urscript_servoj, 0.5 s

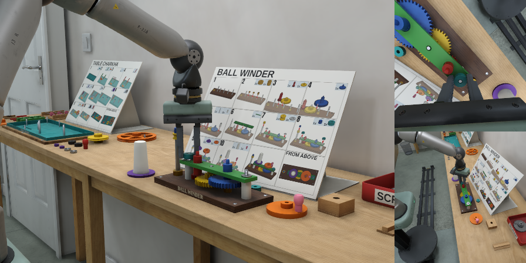R joints -37 31 -38 97 21 59 120, 560 81 78, 1 0 -100, -79 61 -1, 25. Torso joints 391. Base. Camera -97 -842 328, 59 79 -17, 80 -60 -1
servoj([-0.6411, 0.5406, -0.6577, 1.6863, 0.3684, 1.0371, 2.0882])
rq_move(198)
set_torso([0.391])
set_base([0.000, 0.000, 0.0000])

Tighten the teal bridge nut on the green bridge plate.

servoj([-0.5667, 0.5140, -0.5503, 1.6837, 0.3039, 1.0231, 1.7026])
rq_move(163)
